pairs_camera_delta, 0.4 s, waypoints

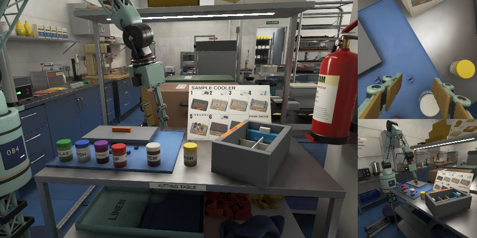R -92 12 960, 16 91 38, 70 17 -69, 69. Base. Camera 1302, -2 -96 -28

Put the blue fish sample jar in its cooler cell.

position x=-153 y=+10 z=-11 rotation rx=-7.4 ry=+0.6 rz=+10.0
